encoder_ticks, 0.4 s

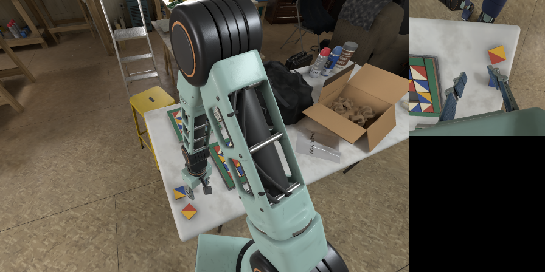R joints -37 39 -1 133 1 8 -12, 305 195 76, 1 0 -100, -73 68 -1, 61. Torso joints 407. Base. Camera -3 142 798, 64 6 -77, 9 -100 0
1632,2497,2037,3559,2064,2134,1906,61,407,0,0,2048

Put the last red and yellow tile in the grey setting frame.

1501,2541,2044,3601,2095,2055,1959,61,407,0,0,2048
